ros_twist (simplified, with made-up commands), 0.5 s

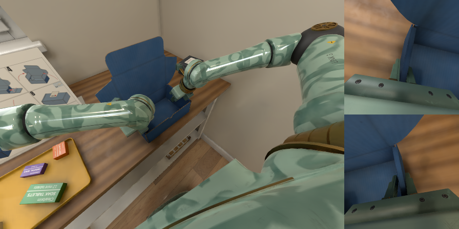R 532 -252 834, 46 13 -88, 22 -97 -3, 20. L 476 -29 821, 43 10 -90, 23 -97 0, 10. Base. Camera 182 -36 1242, 52 -30 -80, -49 -87 0

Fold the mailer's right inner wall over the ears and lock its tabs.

right_twist: {linear: {x: 0.000, y: -0.001, z: -0.007}, angular: {x: 0.00, y: 0.00, z: 0.01}}
right_gripper: {position: 0.009}
left_twist: {linear: {x: 0.000, y: 0.000, z: 0.000}, angular: {x: 0.00, y: 0.00, z: 0.00}}
left_gripper: {position: 0.009}
cmd_vel: {linear: {x: 0.000, y: 0.000}, angular: {z: 0.000}}
